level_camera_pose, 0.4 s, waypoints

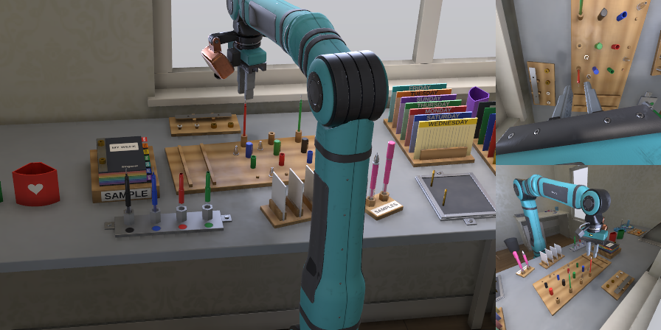R 23 884 1779, 0 100 0, 46 0 -89, 23. Camera 1047, 2 52 85, 100 -3 0
R506721695500600500546500411023

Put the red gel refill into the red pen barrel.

R506727695499600500546500411023
